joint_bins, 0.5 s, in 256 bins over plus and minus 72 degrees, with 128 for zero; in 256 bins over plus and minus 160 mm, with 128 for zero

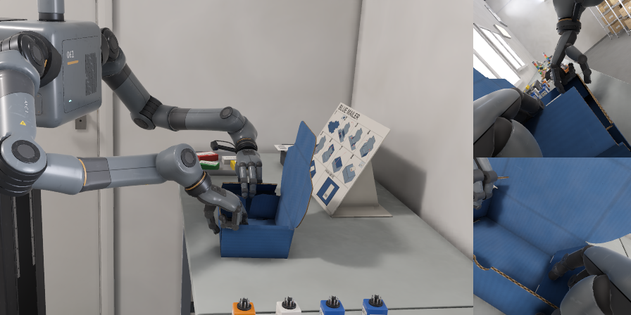R joints 24 53 -55 115 22 -50 59, 529 -104 59, 0 18 -98, 97 25 5, 25, tips 23 29 122, 28 97 124, 6 44 74, -13 40 66. L joints 15 39 -22 102 86 -55 -53, 546 109 80, 15 -38 -91, -30 86 -41, 54, tips 15 -4 123, 27 -80 124, 6 -69 122, -13 -40 65. Torso joints 748. Base. Camera 761 -1371 600, -16 95 -27, 98 18 5

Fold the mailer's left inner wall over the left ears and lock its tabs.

128 128 128 128 128 128 128 66 128 128 128 128 128 128 128 128 128 128 128 128 141 131 112 130 102 120 157 97 128 139 132 129 122 129 128 121 131 128 128 125 128 128 128 128
